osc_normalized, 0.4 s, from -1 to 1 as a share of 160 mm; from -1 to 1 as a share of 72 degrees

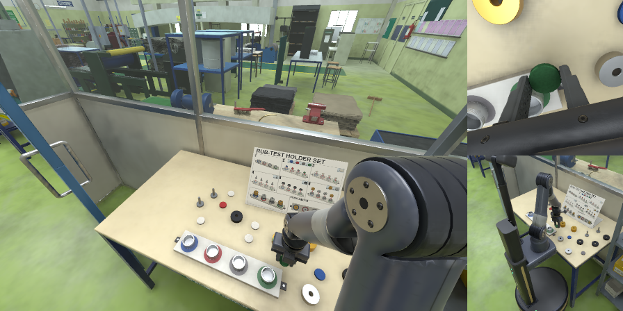R 337 113 79, 0 0 -100, -1 -100 0, 38. Base. Camera 21 186 753, 74 29 -61, 37 -93 0

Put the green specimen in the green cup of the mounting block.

[-0.260, 0.234, -0.020, 0.000, 0.000, 0.000, 0.35, 0.000, 0.000, 0.000]
